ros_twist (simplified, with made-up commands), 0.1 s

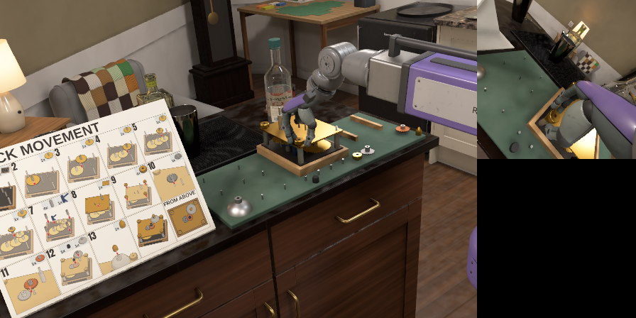R 607 322 101, -1 -1 -100, 84 55 -1, 30, tips 15 25 122, 24 70 123, 6 70 122, -8 31 78, -18 32 70. Base. Camera -411 626 599, 88 -13 -45, -21 -97 -12

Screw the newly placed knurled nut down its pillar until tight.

twist: {linear: {x: 0.005, y: 0.003, z: -0.004}, angular: {x: 0.01, y: -0.03, z: 2.07}}
gripper: {position: 0.022}
thumb: {thumb_x: 0.000, thumb_y: 0.020, thumb_z: 0.000}
index: {index_x: 0.000, index_y: -0.015, index_z: 0.000}
middle: {middle_x: 0.000, middle_y: -0.020, middle_z: 0.000}
ring: {ring_x: 0.000, ring_y: 0.000, ring_z: 0.000}
little: {little_x: 0.000, little_y: 0.000, little_z: 0.000}
cmd_vel: {linear: {x: 0.000, y: 0.000}, angular: {z: 0.00}}
